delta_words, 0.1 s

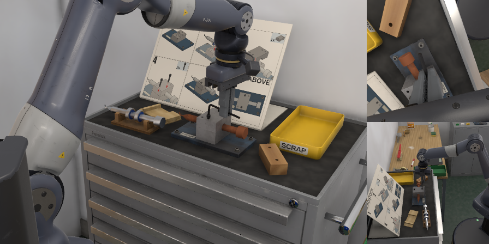R 107 417 978, -1 100 5, -69 3 -72, 4. Base. Camera 526, 1 42 91, 100 -2 0

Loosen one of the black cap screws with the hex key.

R right 8 up 1 away 16 tipnear 1 ccw 20 tipright 2 close 4 B500500500
